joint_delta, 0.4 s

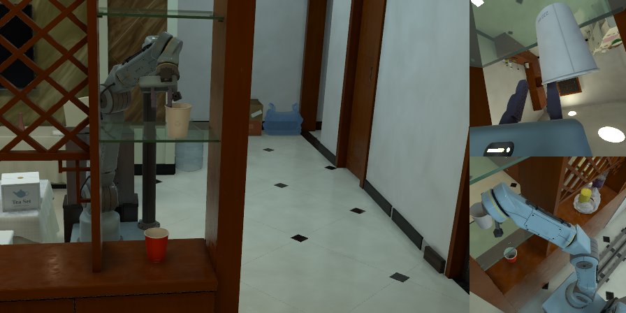R joints -20 12 19 50 -62 99 12, 519 203 1473, 71 -4 -70, 14 99 8, 32. Torso joints 518. Base. Camera 2190 67 1839, -94 19 -29, 18 98 5

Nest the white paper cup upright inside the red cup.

R502498500502502499500468 B500500500
